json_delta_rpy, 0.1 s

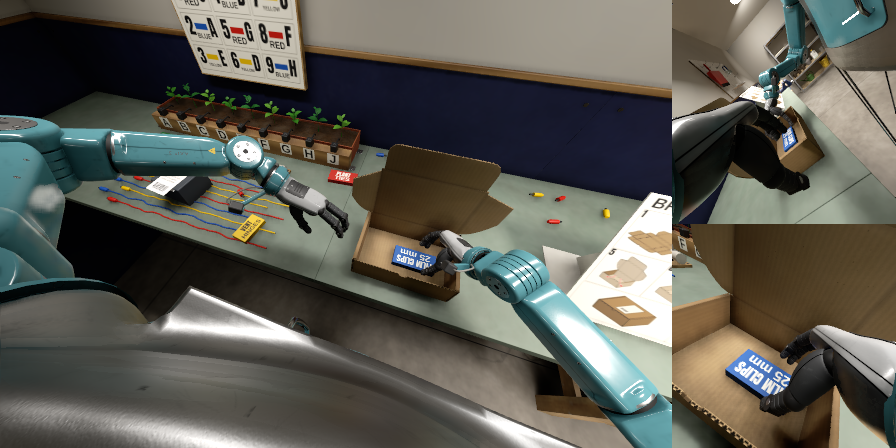R 427 -101 45, -3 38 -93, 99 11 1, 67, tips 15 6 125, 21 88 126, 4 88 125. L 356 151 139, 0 -34 -94, -2 94 -34, 72, tips 15 -3 124, 21 -90 125, 4 -91 125. Base. Head 20 54. Camera 94 25 569, 55 20 -81, 34 -94 0

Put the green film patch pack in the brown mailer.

{"right": {"position": {"x": -2.1, "y": -1.1, "z": 22.0}, "rotation": {"roll": -0.4, "pitch": -0.2, "yaw": 1.0}}, "left": {"grip": 0.76}}
